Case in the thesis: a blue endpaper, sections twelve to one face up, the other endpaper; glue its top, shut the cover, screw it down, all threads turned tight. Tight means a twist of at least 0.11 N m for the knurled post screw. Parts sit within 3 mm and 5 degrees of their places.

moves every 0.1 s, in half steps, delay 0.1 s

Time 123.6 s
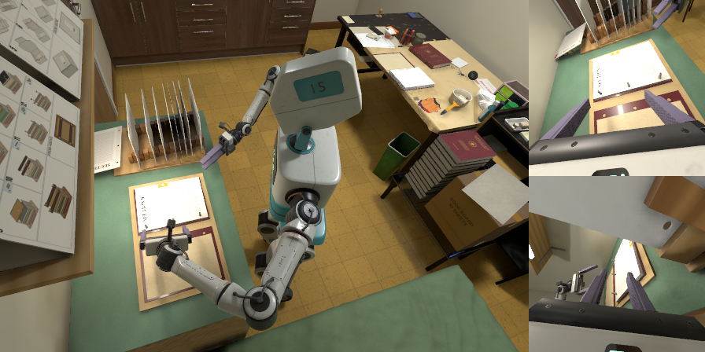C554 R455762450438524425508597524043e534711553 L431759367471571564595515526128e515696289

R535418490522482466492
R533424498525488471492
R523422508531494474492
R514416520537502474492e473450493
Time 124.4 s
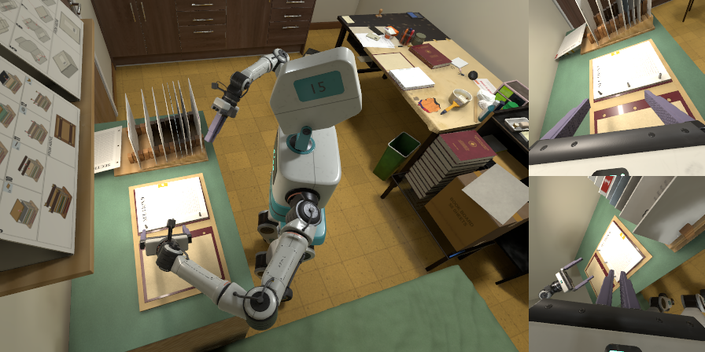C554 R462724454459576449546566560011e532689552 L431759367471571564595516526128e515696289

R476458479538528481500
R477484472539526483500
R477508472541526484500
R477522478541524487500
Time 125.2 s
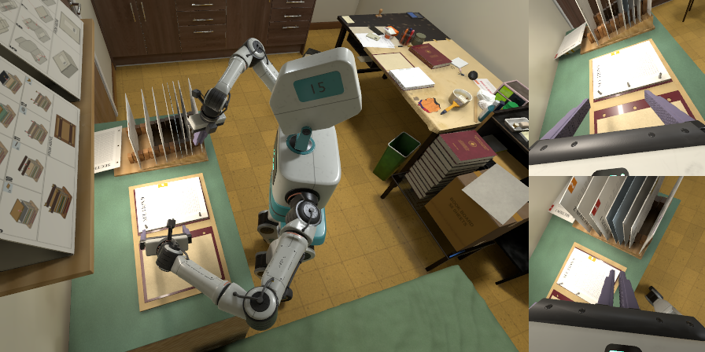C554 R452724448471594519580513559011e500657509 L431759367471571564595516526128e515696289

R468524527544520507500
R468516536545520511500
R466504540545518514500e491498418
R466490543543516517500e499494421
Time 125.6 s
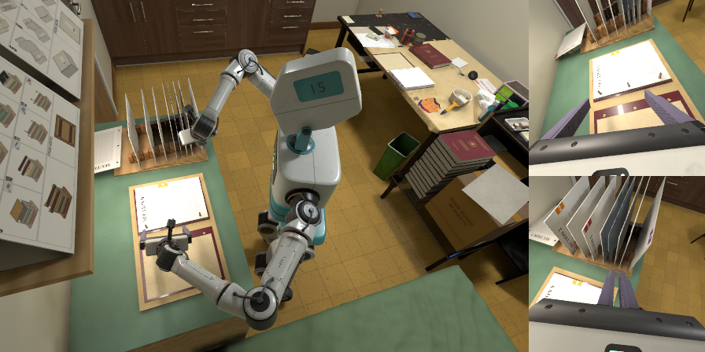C554 R445728455472580554588498548011e493656488 L431759367471571564595516526128e515696289

R465476544543516519500e502498429
R464464546543516522500
R469462540536514521500
R478468531528510517500
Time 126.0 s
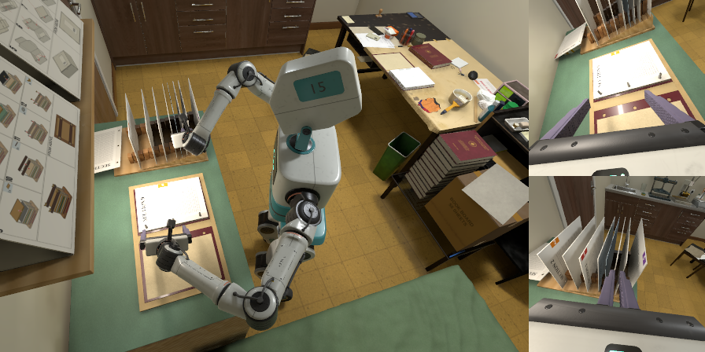C554 R438723465471554579594498535011e493656472 L431759367471571564595516526128e515696289

R487478519519504513500
R494490506
R499498501501500501500
hold
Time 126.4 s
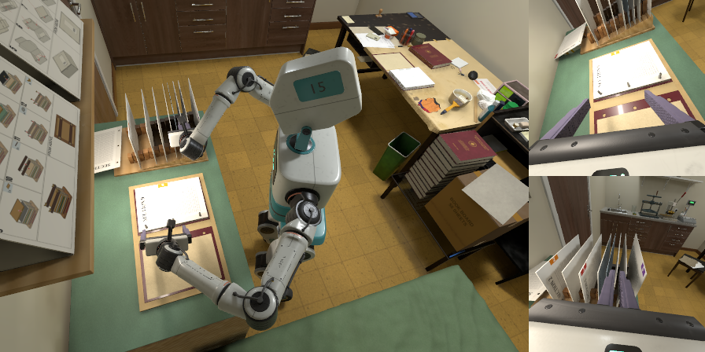C554 R435719468470543586595501532011e493658467 L431759367471571564595516526128e515696289

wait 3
R500502500
hold
R500502500
hold
hold
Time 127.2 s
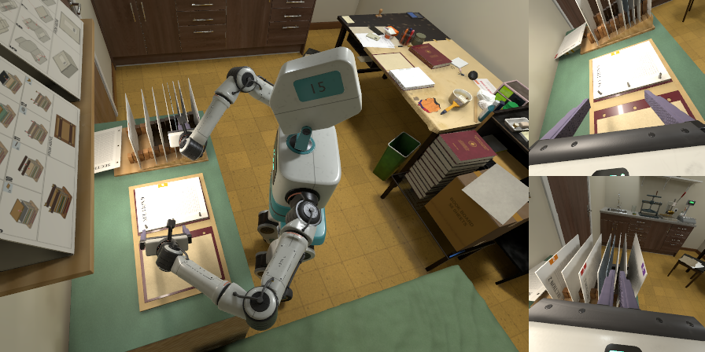C554 R435719468471543586595501532011e492658467 L431759367471571564595516526128e515696289

R496506513501502499500
R490512527
R485518541
R483522545
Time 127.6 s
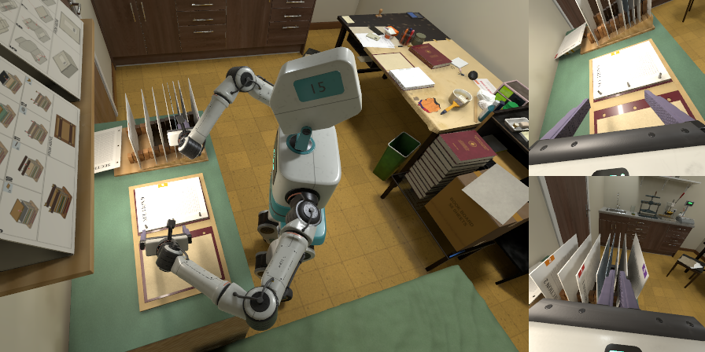C554 R434721472472542586595500531011e492659468 L431759367471571564595516526128e515696289

R486520540
R490514530
R495508517
hold
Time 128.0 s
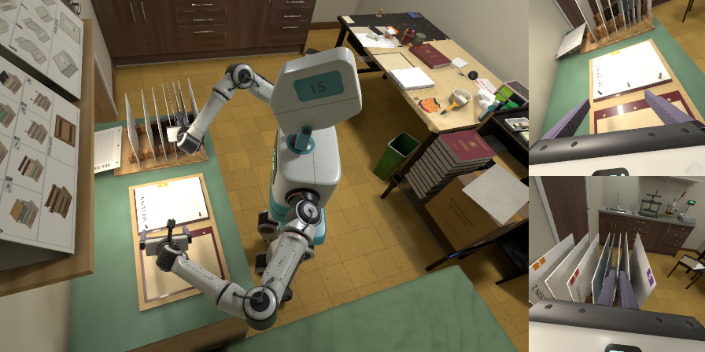C554 R431725480472542586595500531011e490659474 L431759367471571564595516526128e515696289

hold
R501500499500500500496
hold
hold
hold
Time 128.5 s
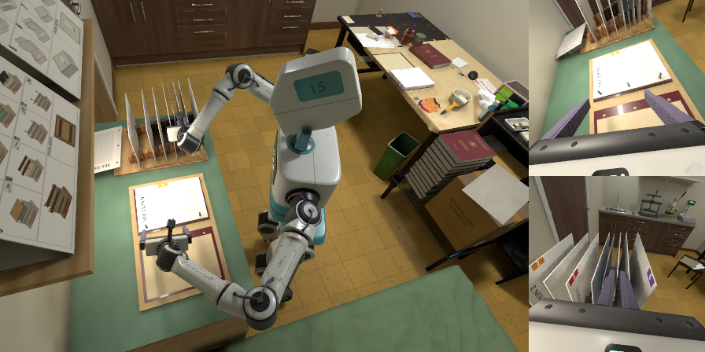C554 R431725480472542586595500531009e490660474 L431759367471571564595516526128e515696289

R500500500500500500497
hold
hold
hold
R499480501503500500500
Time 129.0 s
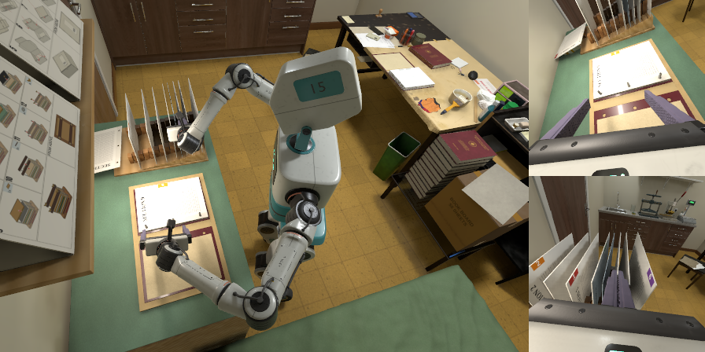C554 R431725480472542586595500531002e490660474 L431759367471571564595516526128e515696289

R499460501507500501500
R500438500513500504500
R500426500514500506500
R500412500511500506500
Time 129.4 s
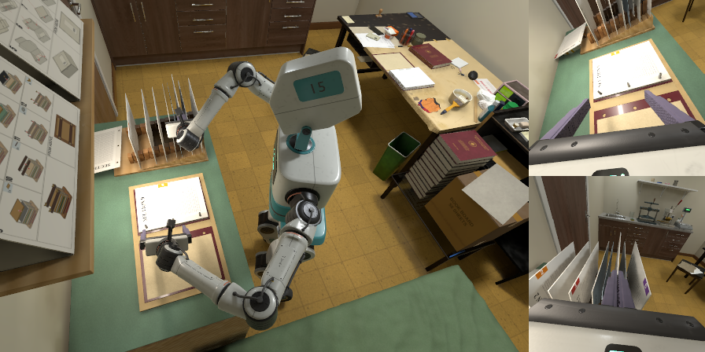C554 R431715480471537588595499531002e492657473 L431759367471571564595516526128e515696289

R500402500507500501500
R501394501504500501500
R500392500501500501500
R500390500
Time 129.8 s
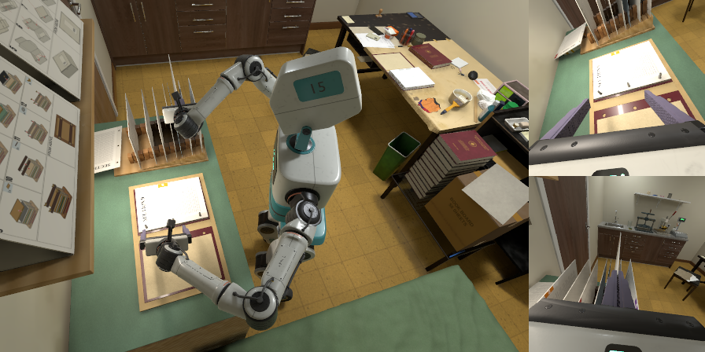C554 R431693481471533590595500531002e498650473 L431759367471571564595516526128e515696289

R500388500e534470491
R500388500e532474487
R499392499499498501500e528480488
R497404494490490507500e534476505
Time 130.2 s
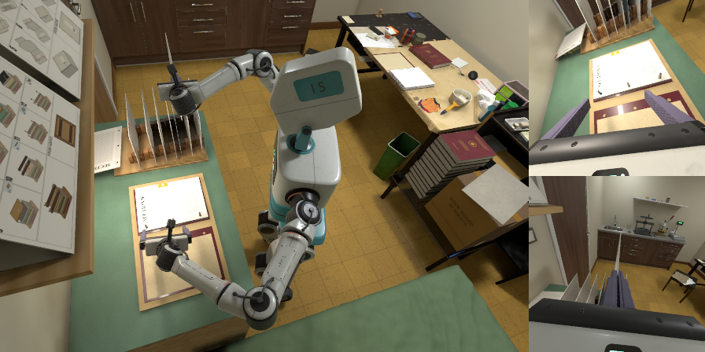C554 R431669480471534589595500531002e505643472 L431759367471571564595516526128e515696289

R497420492482480513500
R498438487475472517500
R497454483470466519500
R494468480468462516500
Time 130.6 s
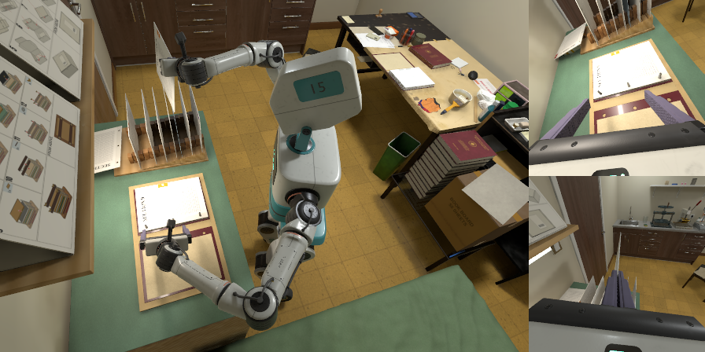C554 R430653478453544576588515546002e513637477 L431759367471571564595516526128e515696289

R494480477469462512500
R493496476469462509500
R493508473470460507500
R493524473470458505500
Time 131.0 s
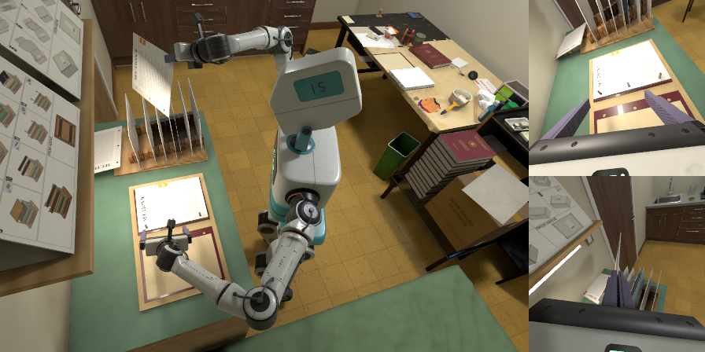C554 R429650473429554546569536563002e522634495 L431759367471571564595516526128e515696289

R494538472472458500500
R497556472472460497500
R498570470470460496500e502554592
R505584469469458495500e502566592
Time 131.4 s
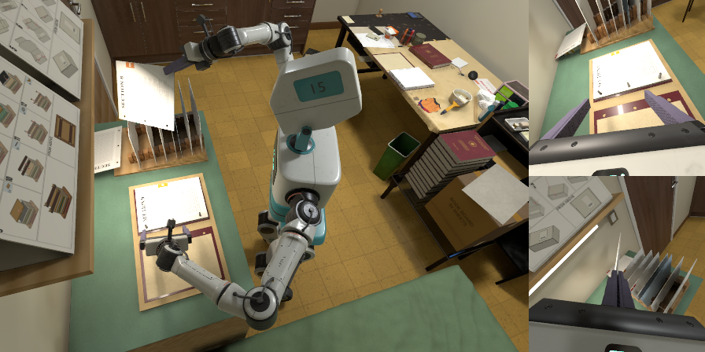C554 R428660466420560508546552572002e524642516 L431759367471571564595515526128e515696289

R512594470470460493500e501578588
R518602470472464492500e502582578
R522604469472468492500e503582568
R529604470472470492500e508584561
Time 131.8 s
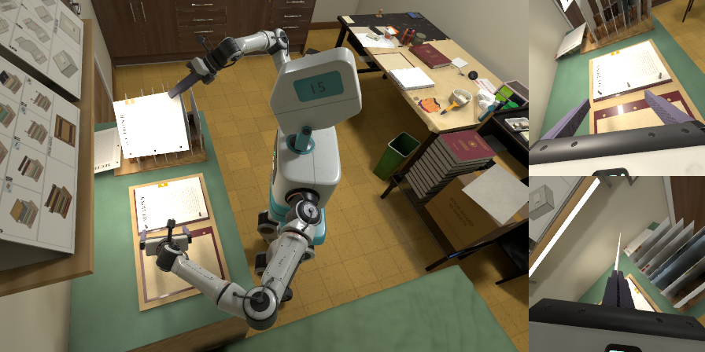C554 R431681460426561471528567569002e524658535 L431759367471571564595515526128e515696289

R534602471472472492500e513580552
R539600471472476492500e517576542
R544598470472478492500e520572537
R546596470472482492500
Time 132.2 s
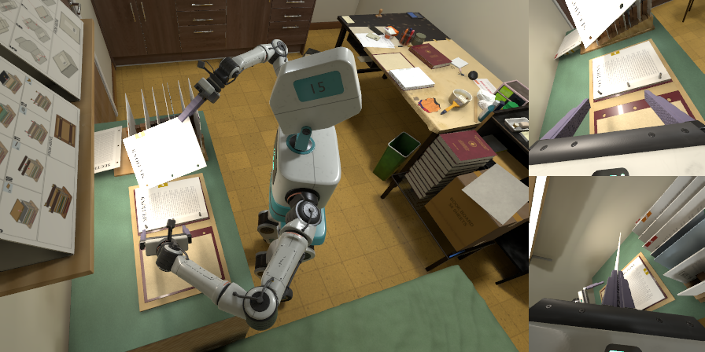C554 R439704453438555444519580557002e527676547 L431759367471571564595515526128e515696289

R546592470470484493500
R548592471469486495500
R544588473467490496500
R530572481476496499500
